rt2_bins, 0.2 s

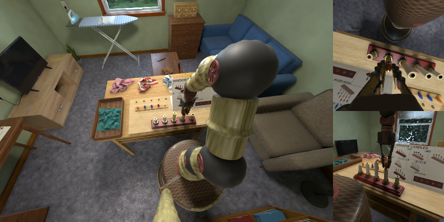R 365 -167 182, 0 0 -100, 2 100 0, 20. Camera 35 159 925, 46 -24 -85, -45 -89 0

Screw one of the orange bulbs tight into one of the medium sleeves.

0 128 128 128 128 128 101 188
